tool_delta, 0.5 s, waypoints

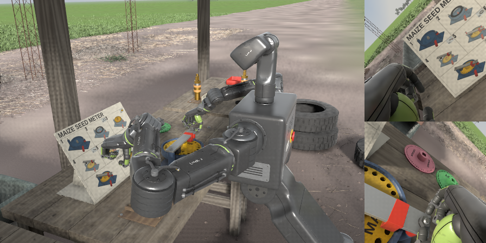R 35 615 1527, -6 100 5, -84 -8 54, 13, tips 18 28 106, 17 67 108, 6 44 74, -10 40 66, -22 39 59. L -237 512 992, -25 96 10, 83 26 -49, 15, tips 17 -26 106, 17 -69 108, 6 -43 74, -10 -40 66, -22 -39 60. Base. Camera 714, -1 35 94, 100 2 0

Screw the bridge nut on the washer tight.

R501502500500507419500t500500500i500500500m499500500r500500500l501500500 L500500500500500500501t500500500m500500500r500499499l500500500 B500500500
